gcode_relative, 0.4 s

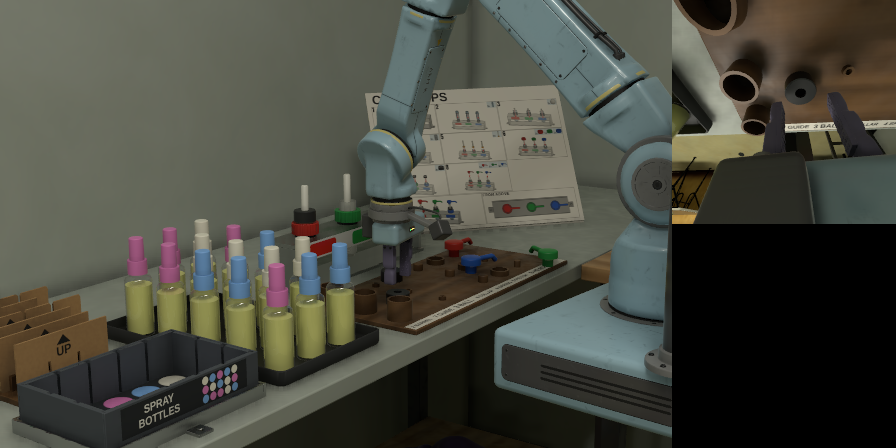R 479 60 837, 1 0 -100, 26 -97 0, 43. Base. Camera -595 1309 1298, 67 -71 -22, -73 -69 -2

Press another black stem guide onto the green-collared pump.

G91 G1 X-0.5 Y-0.5 Z-30.0 A0.0 B0.0 C0.0 S32.4
